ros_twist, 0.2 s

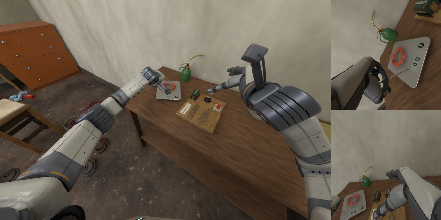R 463 -167 293, 67 42 -61, 67 -70 26, 96, tips 15 -12 123, 21 106 124, 4 106 125, -13 107 122, -28 104 102. L 689 100 98, 37 33 -87, -84 52 -17, 0, tips 17 -38 106, 19 -52 108, 7 -45 63, -11 -43 56, -22 -42 51. Camera 118 5 512, 66 4 -75, 7 -100 0

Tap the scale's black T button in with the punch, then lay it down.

right_twist: {linear: {x: 0.000, y: 0.000, z: 0.000}, angular: {x: 0.00, y: 0.00, z: 0.00}}
right_gripper: {position: 0.096}
right_thumb: {thumb_x: 0.000, thumb_y: 0.000, thumb_z: 0.000}
right_index: {index_x: 0.000, index_y: 0.000, index_z: 0.000}
right_middle: {middle_x: 0.000, middle_y: 0.000, middle_z: 0.000}
right_ring: {ring_x: 0.000, ring_y: 0.000, ring_z: 0.000}
right_little: {little_x: 0.000, little_y: 0.000, little_z: 0.000}
left_twist: {linear: {x: -0.020, y: 0.114, z: -0.046}, angular: {x: -0.53, y: 0.31, z: 0.34}}
left_gripper: {position: 0.000}
left_thumb: {thumb_x: 0.000, thumb_y: 0.000, thumb_z: 0.000}
left_index: {index_x: 0.000, index_y: 0.000, index_z: 0.000}
left_middle: {middle_x: 0.000, middle_y: 0.000, middle_z: 0.000}
left_ring: {ring_x: 0.000, ring_y: 0.000, ring_z: 0.000}
left_little: {little_x: 0.000, little_y: 0.000, little_z: 0.000}
